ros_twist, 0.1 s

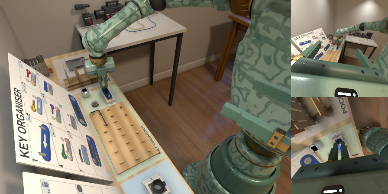R 452 -505 47, 0 0 -100, -98 21 0, 10. L 341 17 354, 21 -97 -7, -97 -21 -12, 110. Base. Camera 613 134 577, -37 -63 -69, -87 50 1

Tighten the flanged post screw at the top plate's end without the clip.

right_twist: {linear: {x: 0.000, y: 0.002, z: -0.007}, angular: {x: 0.01, y: 0.02, z: 2.07}}
right_gripper: {position: 0.010}
left_twist: {linear: {x: 0.000, y: 0.000, z: 0.000}, angular: {x: 0.00, y: 0.00, z: 0.00}}
left_gripper: {position: 0.110}
cmd_vel: {linear: {x: 0.000, y: 0.000}, angular: {z: 0.00}}
